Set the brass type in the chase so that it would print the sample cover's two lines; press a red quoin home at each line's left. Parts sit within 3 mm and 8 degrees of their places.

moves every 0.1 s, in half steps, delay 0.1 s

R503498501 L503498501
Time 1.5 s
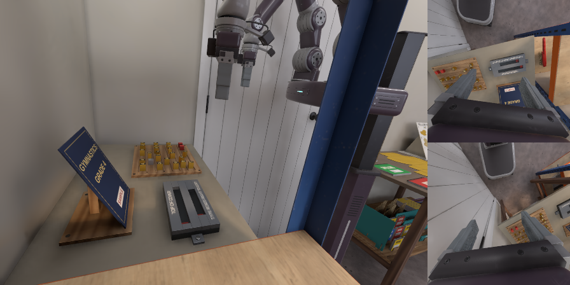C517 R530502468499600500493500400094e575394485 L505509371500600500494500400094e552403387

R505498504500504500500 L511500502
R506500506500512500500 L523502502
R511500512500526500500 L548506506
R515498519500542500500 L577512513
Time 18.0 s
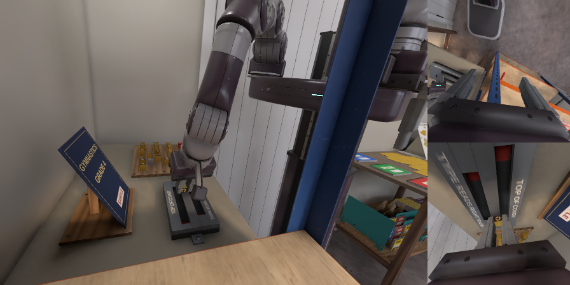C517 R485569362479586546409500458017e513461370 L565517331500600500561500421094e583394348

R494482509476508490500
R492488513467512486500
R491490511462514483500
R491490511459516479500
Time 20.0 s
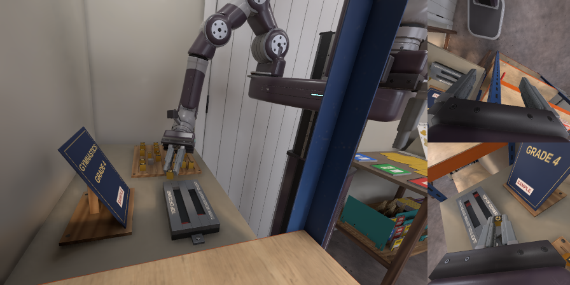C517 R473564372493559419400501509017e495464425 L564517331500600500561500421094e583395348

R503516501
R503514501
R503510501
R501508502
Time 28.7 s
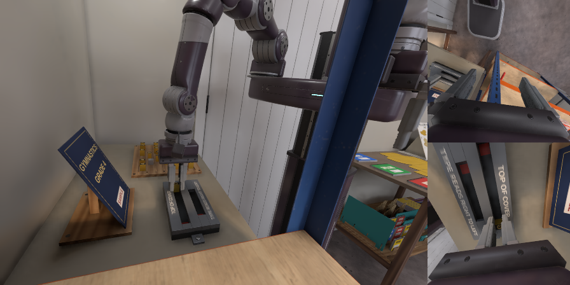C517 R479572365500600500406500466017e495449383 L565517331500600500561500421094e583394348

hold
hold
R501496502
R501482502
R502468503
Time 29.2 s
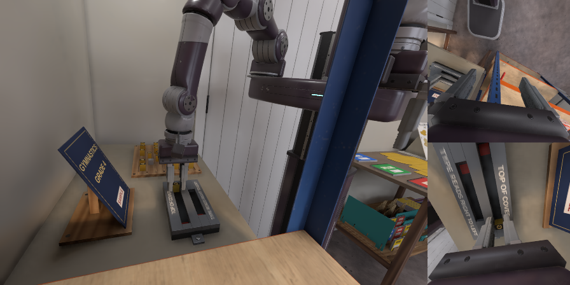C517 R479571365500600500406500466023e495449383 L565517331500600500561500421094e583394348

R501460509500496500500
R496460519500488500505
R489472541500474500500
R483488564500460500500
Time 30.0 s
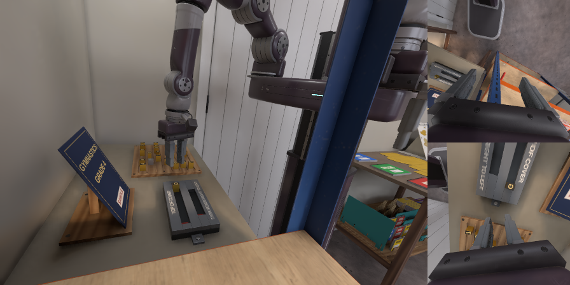C517 R473563388500600499434499425028e489438396 L565517331500600500561500421094e583394348

R473498610502430499500
R473500610500430500500
R472500608500430500500
R471498607499430498500
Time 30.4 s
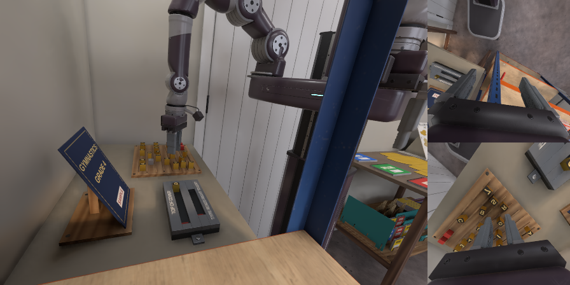C517 R468563412499600500482500402028e479437413 L565517331500600500561500421094e583394348

R469496601501434497500e482500592 Le499500498
R467498595500440500500e492502585
R473500571500454500500e494504567
R480504550500466500500e499510544
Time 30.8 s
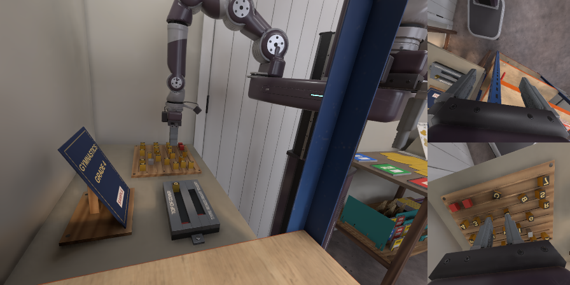C517 R463564434500600500529500404028e473437432 L564517332500600500561500421094e582394348

R486506526500482500500e502512525 Le504504502
R494504509e501508509
Re499502503
R500500500500500500500
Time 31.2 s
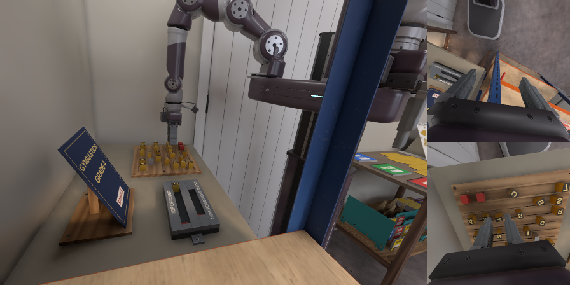C517 R460565439500600500539500408028e472439439 L564517331500600500561500421094e583395348

hold
hold
R504508502
R507518503498498501500
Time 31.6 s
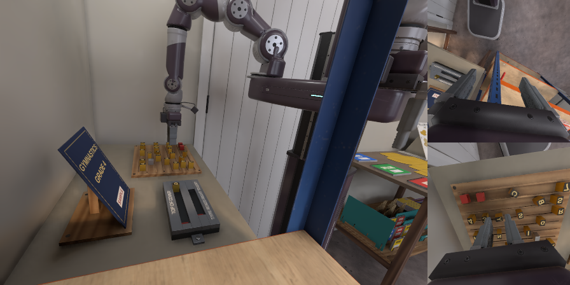C517 R460566439500600500540500408028e472439439 L564517331500600500561500421094e582394348

R506524501
R503522501
R501518502e503520501 Le499500498
R503512501e506516501 Le498500497
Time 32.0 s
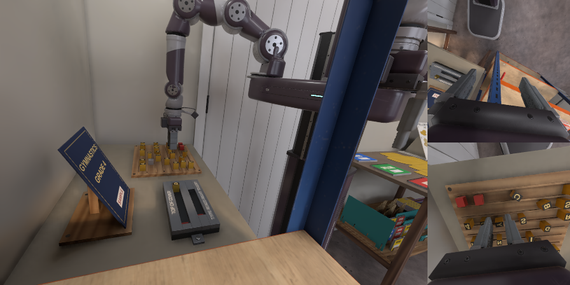C517 R461571439500600500540500409028e470444439 L564517331500600500561500421094e582394348

R503506501e503508501
Re503504501
hold
R502498499
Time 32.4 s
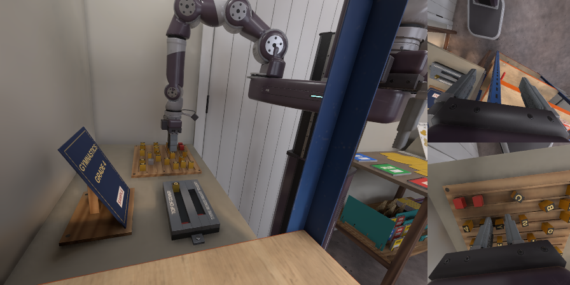C517 R461572439500600500540500409028e471446439 L564517331500600500561500421094e582394348

R502498499500500500482
hold
R503498501
hold
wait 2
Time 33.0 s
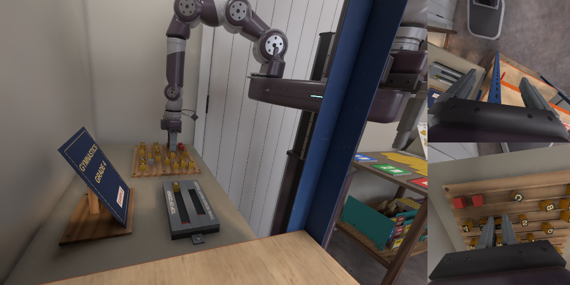C517 R461573439500600500540500409017e471446439 L564517331500600500561500421094e582394348

R503486501
R502472499
R502460499
R505456497500502500500
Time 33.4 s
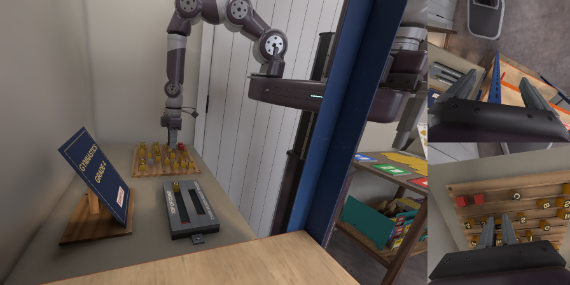C517 R460569439500600500540500408017e472444439 L564517331500600500561500421094e582394348

R509464482499512498500
R512478461501524497500
R518490434502540496500
R524496414503552498500
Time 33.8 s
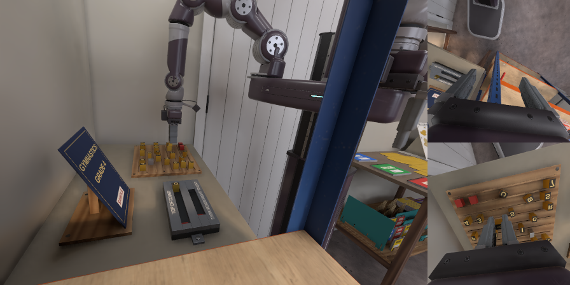C517 R462562433501600500527500404017e474437435 L565517332500600500561500421094e582394348

R529498401503560498500
R532498394502564496500
R534498393504566495500
R534498393505566497500
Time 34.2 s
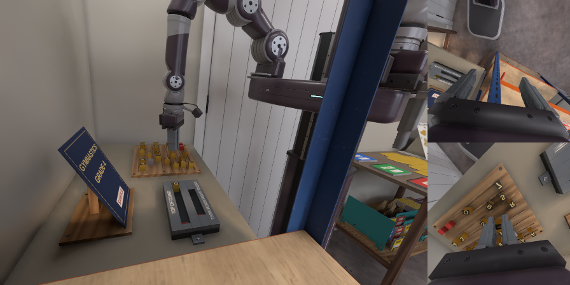C517 R468562411504600502482503402017e478437417 L564517331500600500561500421094e582394348

R531498392503566498500
R531498392503566498500
R530498391505566497500
R529500393505564497500
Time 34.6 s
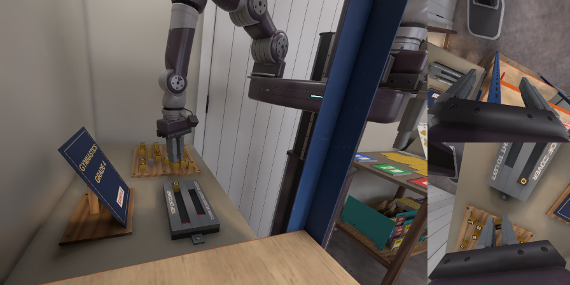C517 R475562387507600504437508423017e486438399 L565517331500600500561500421094e582394348

R528500399506562498500
R525500408504556499500
R519506432502542499500
R513510455502528499500
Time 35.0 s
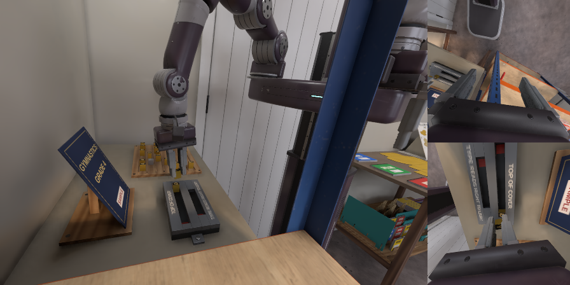C517 R480563365510599505410511458017e494442386 L565517331500600500561500421094e582394348

R507510478500514500500
R504508495
R500504500
hold
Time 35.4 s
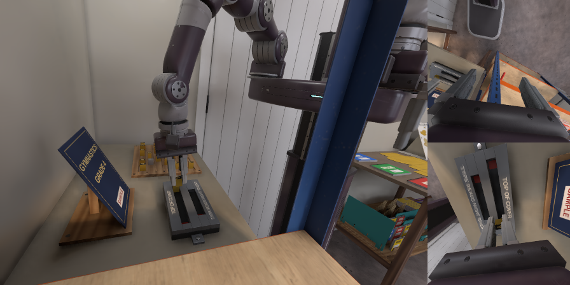C517 R481565361511599504407512466017e496446383 L565517331500600500561500421094e582394348

R501498502
hold
R501500502
R501504502
R502508503500502500500
R502508503
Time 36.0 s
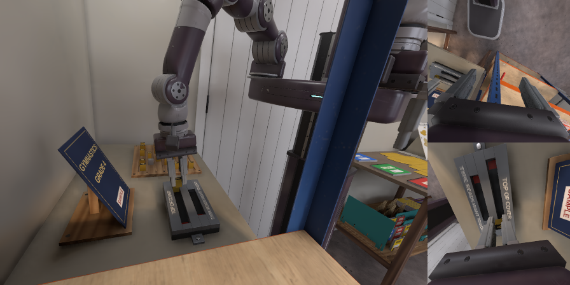C517 R481565361511599504407512466017e496447383 L565517331500600500561500421094e582394348

R499510503
R499510503
R501506502
R501506502
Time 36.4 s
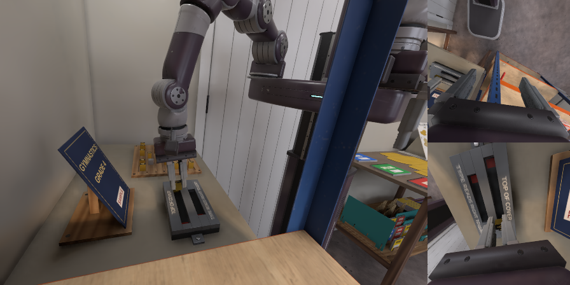C517 R481568361511599504406512467017e495449383 L565517331500600500561500421094e582394348

R501506502
R498504501
R496502501
R496504501
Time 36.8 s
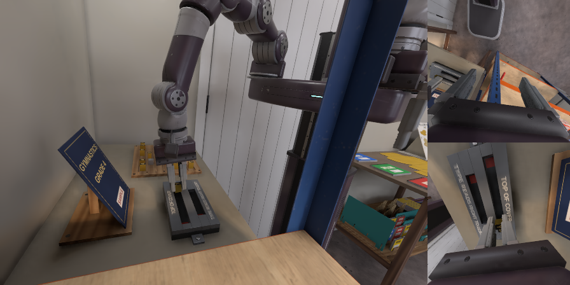C517 R481569361511599504406512467017e495450382 L565517331500600500561500421094e582394348

R496504501498500504500
R497506502497500509500
R501510502496500512500
R501504502495500513500
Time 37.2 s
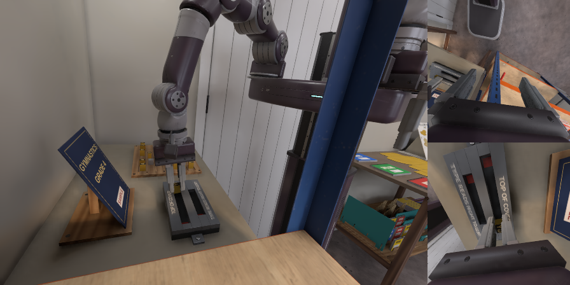C517 R480570361509600503406509467017e495451382 L565517331500600500561500421094e582394348

R502502503495500513500
R502502506
R502502506
hold
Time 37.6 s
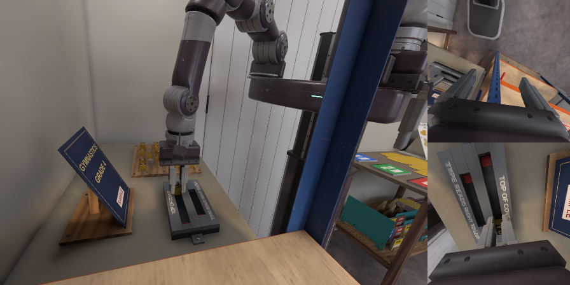C517 R481571361500600500406500467017e497449381 L565517331500600500561500421094e582394348

hold
R501498502500500500500
hold
hold
hold
R501498502500500500510
R501498502500500500506
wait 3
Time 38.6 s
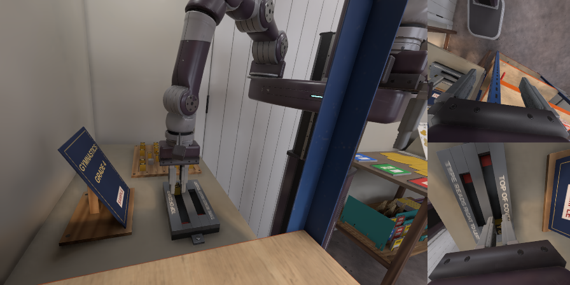C517 R481571361500600500406500467017e497449381 L565517331500600500561500421094e582394348

hold
R501496502
R501486504
R501472504500498500500
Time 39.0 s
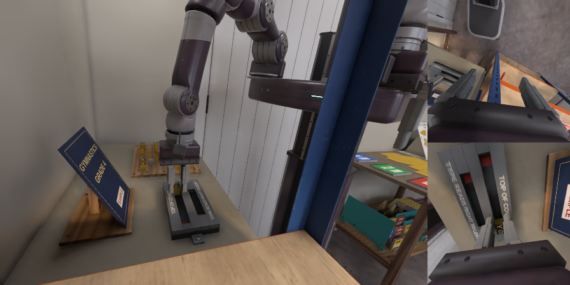C517 R481571361500600500406500467023e497449381 L565517331500600500561500421094e582394348

R497460509500494500500
R492460520500486500505
R476474540500470500500
R462490562500454500500
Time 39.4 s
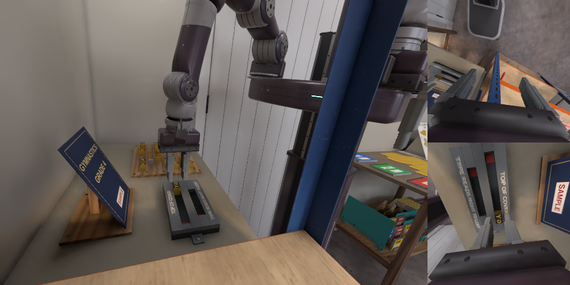C517 R479563365500600499409500459028e497442384 L565517331500600500561500421094e582394348

R450496582500438500500
R441498598502424499500
R437498603500420500500
R436500606500418500500
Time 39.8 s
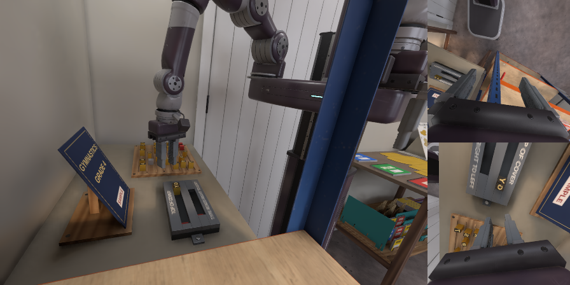C517 R467563383500600499440500420028e488440395 L565517331500600500561500421094e582394348

R436500606500418500500
R436498606500420500500
R439498599501424502500
R445500590501430502500
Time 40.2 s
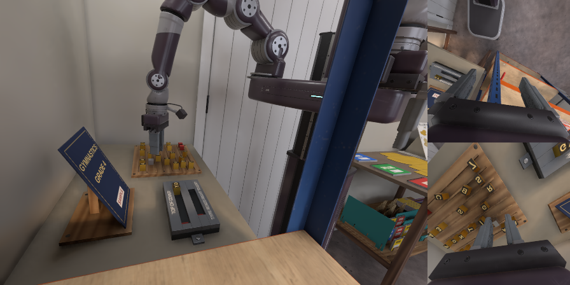C517 R453563406501600499497499400028e477440413 L564517331500600500561500421094e582394348

R457504572503444501500
R470508549501462502500
R485510525501480502500
R494506509501492502500
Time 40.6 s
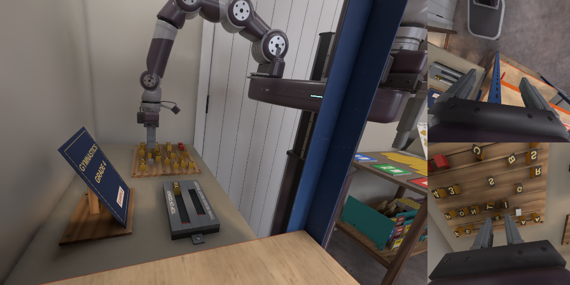C517 R445564420501600499534499406028e472443425 L564517332500600500561500421094e582394348

hold
hold
hold
hold
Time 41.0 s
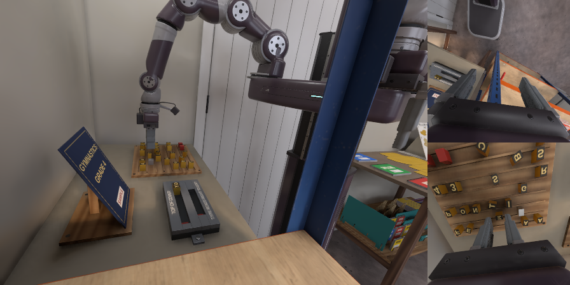C517 R444565421500600499535499406028e472444426 L564517331500600500561500421094e582394348

hold
R503500498
hold
hold
hold
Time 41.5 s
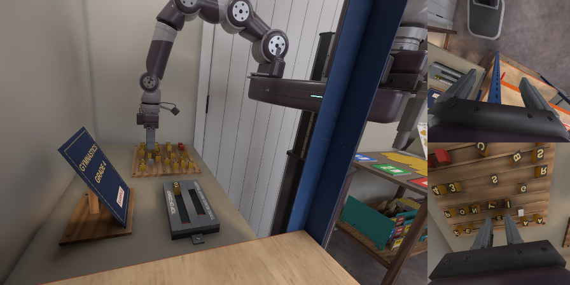C517 R444565420500600500535500406028e472444426 L564517331500600500561500421094e582394348

R501508502
R501518502503498501500
R503524501
R502524499500500500500
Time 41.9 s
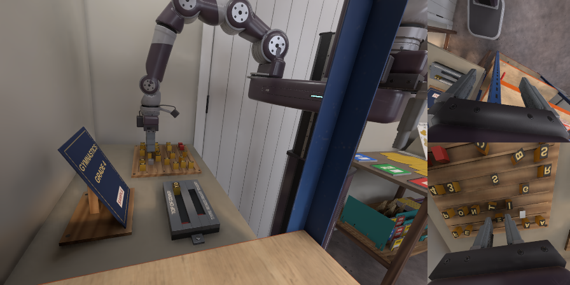C517 R444568421500600501536501407028e471446426 L564517331500600500561500421094e582394348

R503518501
R503512501
hold
R503502501
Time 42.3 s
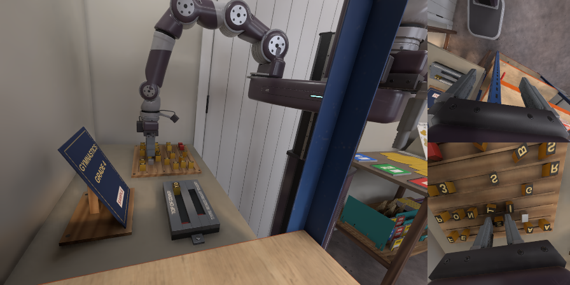C517 R444572420500600500536500407028e470450425 L564517331500600500561500421094e582394348

R503500501500500500482
hold
hold
hold
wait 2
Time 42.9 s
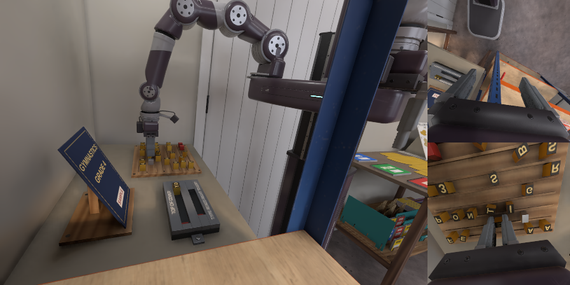C517 R444573420500600500536500407017e470451425 L564517331500600500561500421094e582394348

R501486502
R503472501
R502460499
R504456495500504500500
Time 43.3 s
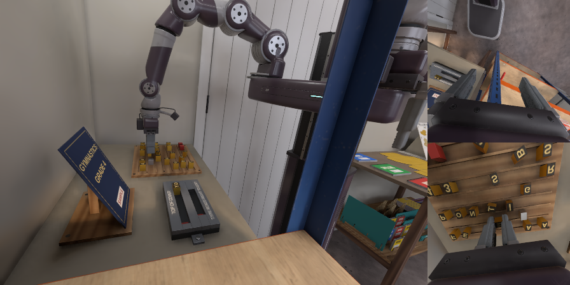C517 R444569421500600500536500407017e471448425 L564517331500600500561500421094e582394348

R514464481500514500500
R526478463502526499500
R539490440502544496500
R553496421502560496500
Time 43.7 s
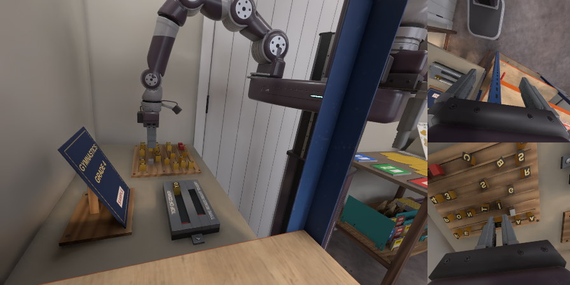C517 R448563415501600501521501402017e473441422 L564517332500600500561500421094e582394348

R560496406502570496500
R564496401504574495500
R567498399505576497500
R567500399505576497500
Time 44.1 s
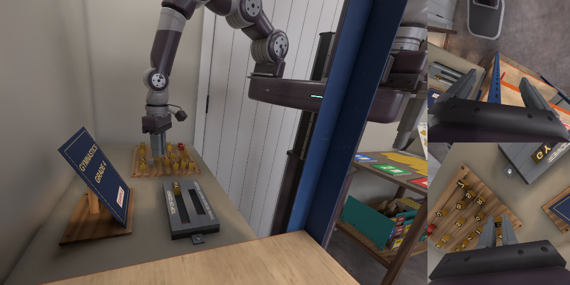C517 R460562394505600503468504405017e480441407 L564517331500600500561500421094e582394348

R564500399505576497500
R563498400505574497500
R561498405506570498500
R557500416506564498500
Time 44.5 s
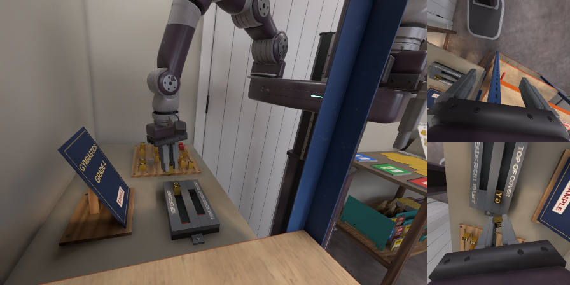C517 R474562371509600504423509437017e490442391 L565517331500600500561500421094e582394348

R541506436503548498500
R527512458502532499500
R513510479500518500500
R504506495
